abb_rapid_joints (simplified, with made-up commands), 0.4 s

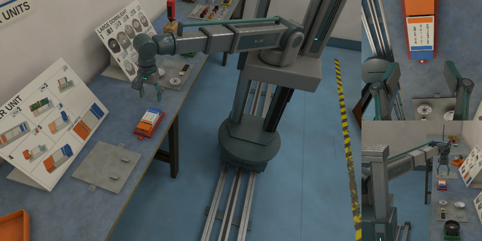R joints 44 98 95 113 0 -98 -43, 529 -456 130, 0 0 -100, -1 -100 0, 67. Torso joints 531. Base. Camera 1201 -77 780, -65 -24 -72, -34 94 0
MoveAbsJ [43.6,98.3,94.9,112.9,0.0,-98.2,-43.0], v10, fine, tool0;
g_MoveTo 67.4;
Set_torso [531.2];
Set_base [0.0,0.0,0.0];

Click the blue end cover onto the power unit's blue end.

Stop;
